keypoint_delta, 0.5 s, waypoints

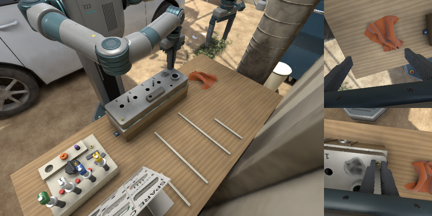R 56 532 707, -1 100 0, 74 0 67, 12. L 315 443 829, 0 100 0, -83 0 -55, 128. Base. Camera 1482, 1 79 61, 100 -1 0

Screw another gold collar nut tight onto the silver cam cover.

R500500500507500529495500467 L500500500500499499500500500 B500500500
